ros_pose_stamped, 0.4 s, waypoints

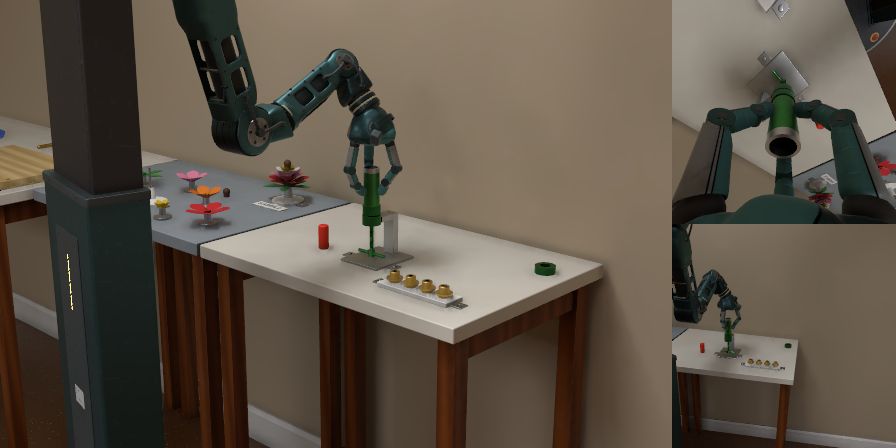R 451 23 156, 0 0 -100, -53 85 0, 26, tips 0 -22 152, 18 10 152, -18 10 152. Base. Camera -654 -1651 663, 50 82 -28, 85 -52 -1
pose: {position: {x: 0.4509, y: 0.0228, z: 0.1565}, orientation: {x: -0.278, y: 0.961, z: 0.002, w: 0.001}}
gripper: {position: 0.0256}
thumb: {thumb_x: 0.0000, thumb_y: -0.0221, thumb_z: 0.1520}
index: {index_x: 0.0177, index_y: 0.0102, index_z: 0.1518}
middle: {middle_x: -0.0180, middle_y: 0.0104, middle_z: 0.1520}
base: {forward: 0.0000, left: 0.0000, turn_left: 0.000}

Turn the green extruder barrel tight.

pose: {position: {x: 0.4507, y: 0.0218, z: 0.1571}, orientation: {x: -0.135, y: 0.991, z: -0.001, w: 0.001}}
gripper: {position: 0.0312}
thumb: {thumb_x: 0.0000, thumb_y: -0.0257, thumb_z: 0.1523}
index: {index_x: 0.0204, index_y: 0.0119, index_z: 0.1523}
middle: {middle_x: -0.0204, middle_y: 0.0122, middle_z: 0.1524}
